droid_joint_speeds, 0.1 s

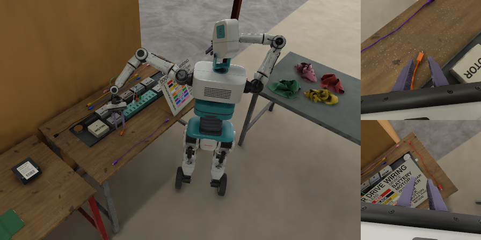R joints 137 23 -94 115 -72 57 -97, 375 83 363, 40 49 -78, 34 -86 -37, 31. L joints 126 64 95 88 23 44 91, -184 625 44, -54 -23 -81, -40 91 0, 39. Torso joints 376. Base. Camera -1443 92 1496, 69 7 -72, 14 -99 5

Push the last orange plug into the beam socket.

[0.00, -0.01, 0.00, -0.01, 0.00, 0.00, 0.00, 0.76, 0.08, 0.08, 0.08, 0.24, -0.03, -0.58, -0.31, 0.70, 0.000, 0.000, 0.000, 0.00]
